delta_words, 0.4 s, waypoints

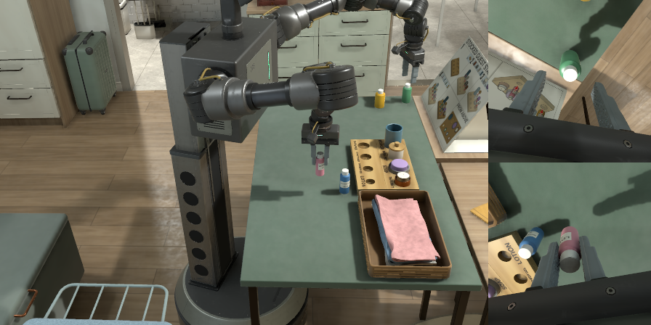R 178 954 1396, 0 100 0, -98 0 17, 26. L 602 968 1980, 0 100 0, -23 0 97, 61. Base. Camera 1081, -3 56 83, 100 6 0

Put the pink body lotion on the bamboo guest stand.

R right 25 up 26 away 4 cw 25 close 2 L right 0 B500500500
